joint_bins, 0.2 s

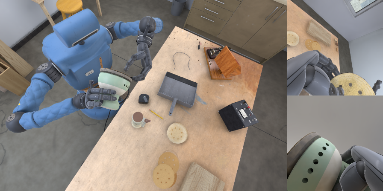R joints 125 52 -89 116 147 52 -36, 602 -144 431, 78 58 21, 0 -35 94, 69, tips 14 -18 120, 26 75 128, 6 60 124, -21 133 108. L joints 130 26 -65 81 101 -58 123, 576 -33 434, -3 -100 -5, -87 0 50, 27, tips 17 -26 124, 26 -69 125, 6 -69 125, -15 -69 121. Torso joints 204. Camera 795 -246 919, -22 34 -91, 73 68 7

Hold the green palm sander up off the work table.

128 128 128 128 128 128 128 144 128 128 128 128 128 128 128 128 128 128 128 128 133 128 126 131 126 123 140 69 128 128 128 128 128 128 128 128 128 128 128 128 128
